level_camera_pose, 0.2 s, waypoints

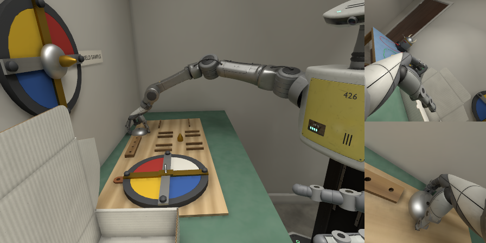R -263 434 1056, 6 100 0, -99 6 12, 83, tips 9 -5 134, 26 94 135, 7 95 135, -11 44 64. L 157 202 205, -94 -2 33, 33 9 94, 104, tips 9 10 133, 25 -112 135, 6 -113 135, -11 -113 131. Base. Camera 452, -1 34 94, 100 4 0
R434608514506600500401506512083t500500500i500500500m500500500r500500500 L539551301406498533533509594104t500500500i500500500m500500500r500500500 B500500500

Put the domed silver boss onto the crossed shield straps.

R435608514506600500401506512069t500510502i499494500m500494500r500501497
